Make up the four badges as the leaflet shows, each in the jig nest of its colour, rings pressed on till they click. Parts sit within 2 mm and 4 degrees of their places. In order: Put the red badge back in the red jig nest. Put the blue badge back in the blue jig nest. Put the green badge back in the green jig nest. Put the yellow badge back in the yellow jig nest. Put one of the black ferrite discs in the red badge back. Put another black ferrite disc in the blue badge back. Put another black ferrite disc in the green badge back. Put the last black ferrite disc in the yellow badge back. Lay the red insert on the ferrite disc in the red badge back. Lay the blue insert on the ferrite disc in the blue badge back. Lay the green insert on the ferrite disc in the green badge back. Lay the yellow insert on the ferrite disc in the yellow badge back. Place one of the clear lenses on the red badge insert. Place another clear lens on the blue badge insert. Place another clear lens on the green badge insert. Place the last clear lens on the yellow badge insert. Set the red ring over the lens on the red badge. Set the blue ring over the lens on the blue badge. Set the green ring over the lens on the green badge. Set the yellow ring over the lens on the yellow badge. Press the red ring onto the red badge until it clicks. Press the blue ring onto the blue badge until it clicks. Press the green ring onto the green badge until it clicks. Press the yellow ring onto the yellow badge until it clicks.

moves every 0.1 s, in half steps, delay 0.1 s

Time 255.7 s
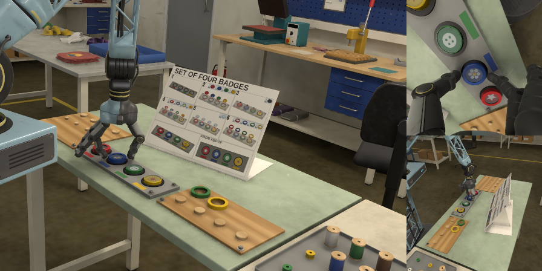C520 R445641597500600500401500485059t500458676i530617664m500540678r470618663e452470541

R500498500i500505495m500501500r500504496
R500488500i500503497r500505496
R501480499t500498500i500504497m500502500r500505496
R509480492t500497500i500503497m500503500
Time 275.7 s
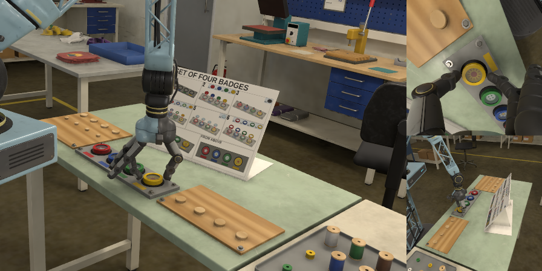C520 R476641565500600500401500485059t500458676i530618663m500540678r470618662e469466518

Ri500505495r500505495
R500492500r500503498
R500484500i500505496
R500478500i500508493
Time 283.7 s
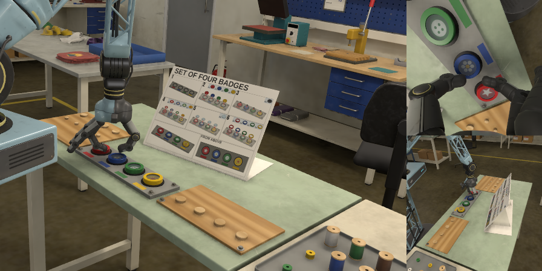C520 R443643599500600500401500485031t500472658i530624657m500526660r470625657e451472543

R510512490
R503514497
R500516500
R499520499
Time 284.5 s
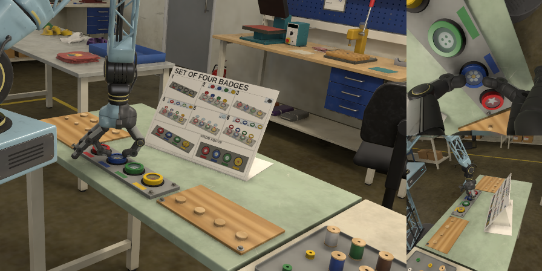C520 R445645597501600500401501485031t500472656i530624657m500526658r470624657e451473544

R499516499t500509498i500492506m500487496r500492506
R496508498t500507500i500492506m500492499r500492506
R493498498t500502503i500492506m500500502r500492506
R496492498t500493506i500508494m500513506r500510492
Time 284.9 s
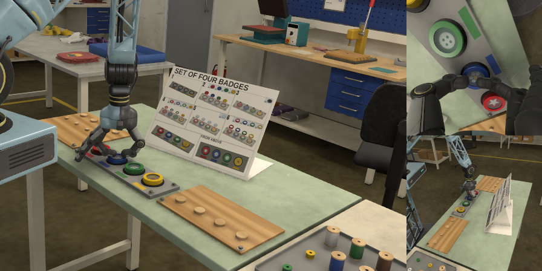C520 R445646597501600500401501485011t500479653i530616663m500513654r470615665e451473545

R499486499t500491505
R500484500t500490504
R500486500t500496501
R499490501t500500499
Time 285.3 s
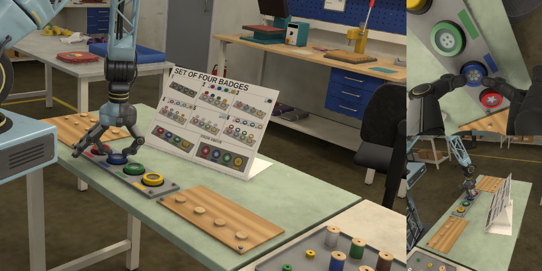C520 R445643597500600500401500485031t500471659i530624658m500525660r470624658e451471542

Rt500502499
hold
hold
R509500492
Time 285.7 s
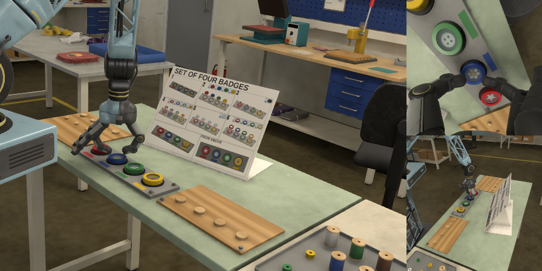C520 R444642597500600500401500485031t500472658i530624657m500526660r470625657e451471542

R519500479
R535500462
R550500448
R553502445
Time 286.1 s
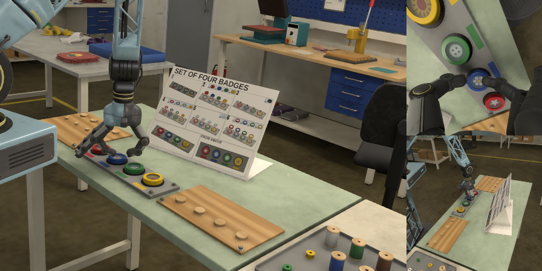C520 R450642591500600500401500485030t500472658i530624657m500526660r470625657e454470539

R550506448
R537510463
R522512477
R509512489
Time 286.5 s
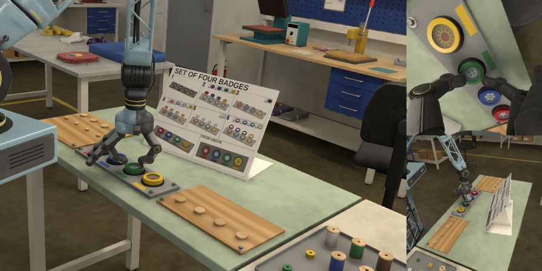C520 R460644581500600500401500485030t500472658i530624657m500526660r470625657e460469532

R503512497
R500514500
R500520500
R500522500m500498500r500499501
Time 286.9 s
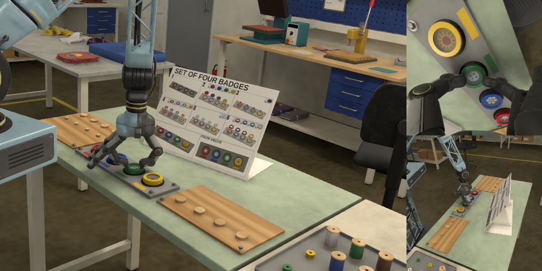C520 R460645581500600500401500485031t500473657i530624657m500526658r470625657e460470533

R499522499t500503499i500495504m500494499r500495504
Rt500506499i500493506m500488497r500493506
R497520500t500509498i500492506m500484495r500492506
R496514498i500492506m500489497r500492506
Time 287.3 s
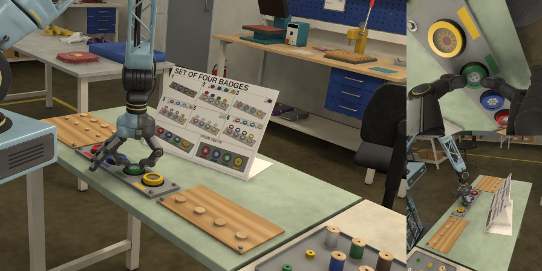C520 R461646581501600500401501485017t500476653i530618662m500516654r470618662e460470534

R494506500t500504502i500492506m500497501r500492506
R493498498t500493506i500508494m500513507r500509493
R496492498t500490507i500511491
R499488499t500489506i500510492
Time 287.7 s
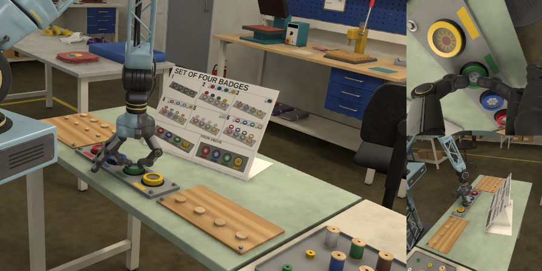C520 R460645581501600500401501485022t500476657i530620661m500521658r470621660e460470533

R500484500t500491504m500506502
R499486501t500496501m500502500
R500490500t500502499
Rt500504498
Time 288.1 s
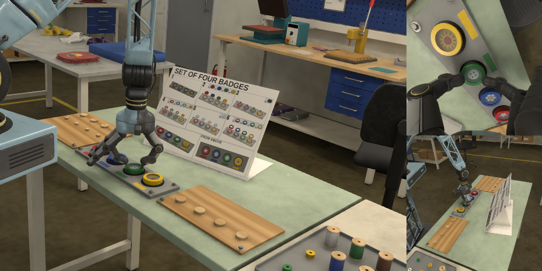C520 R460642581500600500401500485034t500468660i530624657m500526660r470624658e460468531

hold
hold
hold
R509500492
R518500481
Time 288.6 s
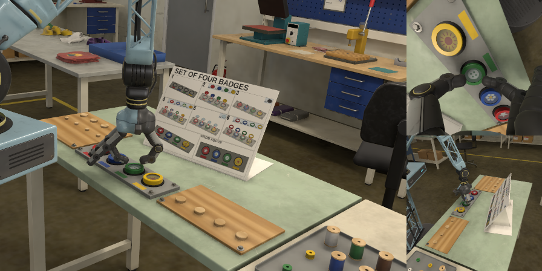C520 R460642581500600500401500485031t500472658i530624657m500526660r470624658e460468530

R535500464
R550500451
R554504444
R548506446
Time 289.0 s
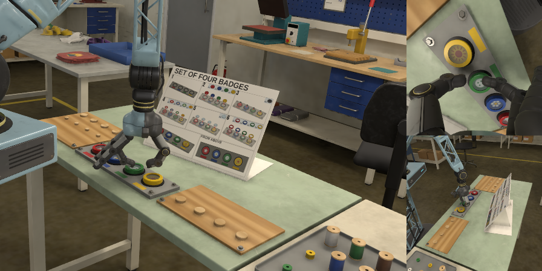C520 R467642574500600500401500485031t500472658i530624657m500526660r470624658e464467525

R535510462
R523512478
R510512490
R503512497
